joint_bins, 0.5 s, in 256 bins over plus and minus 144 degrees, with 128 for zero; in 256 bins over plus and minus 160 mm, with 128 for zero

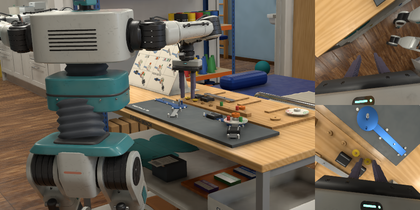R joints 90 35 -105 66 -84 76 45, 578 -267 32, 1 1 -100, 24 97 1, 38. L joints 97 50 -88 103 96 -96 -15, 455 237 162, 0 0 -100, -93 -36 0, 50. Torso joints 339. Base. Camera -1529 -617 522, 94 22 -24, 22 -98 -4

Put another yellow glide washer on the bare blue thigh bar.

129 128 128 128 128 129 128 0 128 128 128 128 128 128 128 100 128 128 128 128
